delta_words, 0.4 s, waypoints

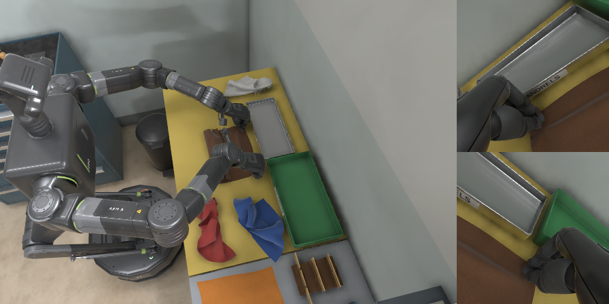R 35 1023 535, -3 100 3, 98 2 21, 0, tips 14 46 124, 21 50 126, 5 49 124, -12 47 122, -27 49 109. L -6 1021 733, 0 100 -4, -97 -1 -23, 0, tips 14 -46 125, 22 -49 125, 4 -50 126, -13 -47 122, -28 -49 110. Base. Camera 1037, -5 86 52, 100 6 0

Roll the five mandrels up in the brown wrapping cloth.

R right 1 up 5 tipaway 0t506531483i498480491m500492496r500500500l500501500 L up 4 away 1 tipaway 0t506465482i497520490m501512494r500500500l500500500 B500500500
